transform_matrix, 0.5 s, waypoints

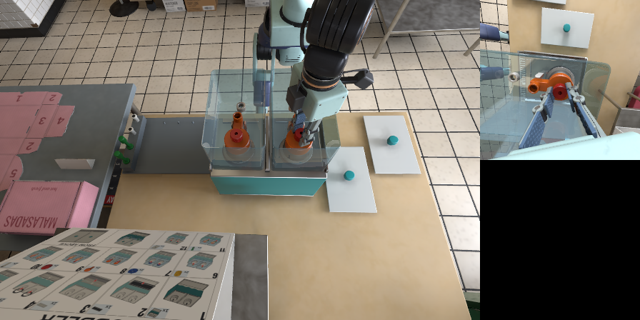R 533 -41 291, 1 0 -100, 93 36 0, 29. Base. Camera 827 -144 780, -41 -8 -91, -4 100 -7
matrix: -0.359 0.933 0.005 0.533 0.933 0.359 -0.004 -0.041 -0.005 0.004 -1.000 0.291; gripper: 0.029
base: 0.000 0.000 0.000

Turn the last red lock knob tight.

matrix: 0.695 0.719 0.000 0.534 0.719 -0.695 -0.004 -0.041 -0.003 0.002 -1.000 0.290; gripper: 0.000
